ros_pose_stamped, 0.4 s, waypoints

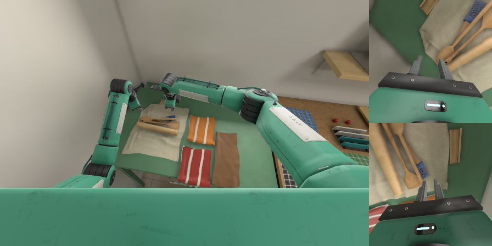R 673 68 878, 18 0 -98, 97 -15 18, 18. L 673 262 889, 32 -6 -94, -87 -42 -27, 44. Base. Head 0 55. Camera 128 1 1505, 57 0 -82, 0 -100 0
right_pose: {position: {x: 0.6729, y: 0.0683, z: 0.8776}, orientation: {x: 0.756, y: 0.649, z: 0.069, w: 0.057}}
right_gripper: {position: 0.0182}
left_pose: {position: {x: 0.6734, y: 0.2623, z: 0.8889}, orientation: {x: -0.829, y: 0.533, z: -0.154, w: 0.063}}
left_gripper: {position: 0.0441}
base: {forward: 0.0000, left: 0.0000, turn_left: 0.000}
head: {pan: 0.000, tilt: 0.961}

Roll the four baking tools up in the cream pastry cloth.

right_pose: {position: {x: 0.7138, y: 0.0172, z: 0.8535}, orientation: {x: 0.762, y: 0.636, z: 0.081, w: 0.090}}
left_pose: {position: {x: 0.7422, y: 0.2307, z: 0.8528}, orientation: {x: -0.674, y: 0.722, z: -0.125, w: 0.090}}
base: {forward: 0.0001, left: 0.0001, turn_left: 0.000}
